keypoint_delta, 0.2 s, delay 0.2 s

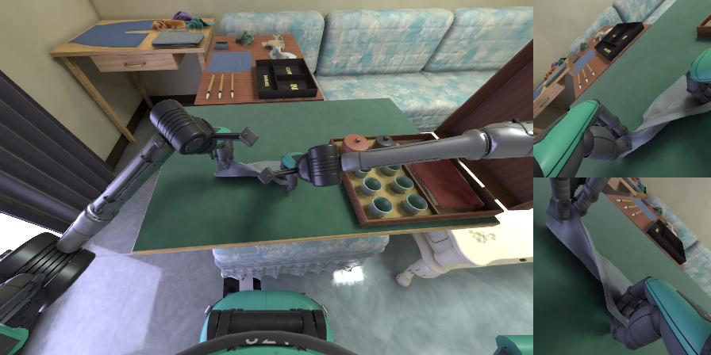R 65 436 300, 0 100 0, -21 0 98, 21, tips 15 28 124, 21 64 125, 4 62 125, -13 63 121, -28 64 109. L -106 367 320, 0 100 0, -10 0 -100, 0, tips 15 -38 126, 22 -51 126, 4 -53 127, -13 -47 122, -28 -49 109. Base. Head 0 42. Camera 1213, 0 81 59, 100 0 0

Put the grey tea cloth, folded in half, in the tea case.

R499500507497501512503501487t499506500i500492500m500492500r500492500l500492500 L500500500t502478491i498513495m501508496r500499500l500500500 B500500500 E500500
